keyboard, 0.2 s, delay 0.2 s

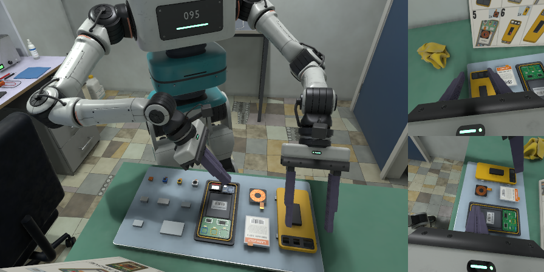R 28 526 470, 56 82 -11, -18 0 -98, 0. L 196 501 314, -12 78 -62, -98 0 18, 70. Base. Camera 585, -3 62 78, 100 6 0

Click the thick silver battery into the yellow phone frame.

R> a43 r10 w9 z28 L> a29 f6 w5
